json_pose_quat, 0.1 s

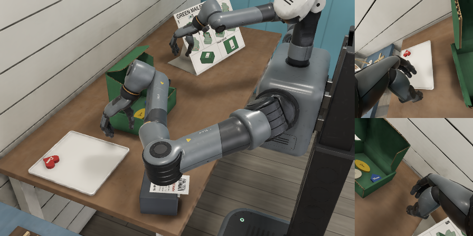R 542 -301 956, 6 2 -100, 98 18 6, 31, tips 17 23 123, 26 70 124, 6 71 125, -15 71 121. L 556 192 899, -16 -2 -99, -84 -52 15, 50, tips 17 -13 124, 27 -80 124, 6 -80 125, -16 -80 121. Base. Camera -11 1026 1682, 32 -74 -60, -92 -40 1
{"right": {"position": [0.542, -0.301, 0.956], "rotation": [0.017, 0.641, 0.767, 0.024], "gripper": 0.031, "thumb": [0.017, 0.023, 0.123], "index": [0.026, 0.070, 0.124], "middle": [0.006, 0.071, 0.125], "ring": [-0.015, 0.071, 0.121]}, "left": {"position": [0.556, 0.192, 0.899], "rotation": [0.049, 0.870, -0.486, -0.062], "gripper": 0.050, "thumb": [0.017, -0.013, 0.124], "index": [0.027, -0.080, 0.124], "middle": [0.006, -0.080, 0.125], "ring": [-0.016, -0.080, 0.121]}, "base": [0.000, 0.000, 0.000]}

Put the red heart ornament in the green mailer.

{"right": {"gripper": 0.032, "thumb": [0.016, 0.023, 0.123]}, "left": {"position": [0.595, 0.225, 0.898], "rotation": [0.037, 0.888, -0.456, -0.050], "thumb": [0.016, -0.013, 0.124], "index": [0.026, -0.080, 0.125]}}
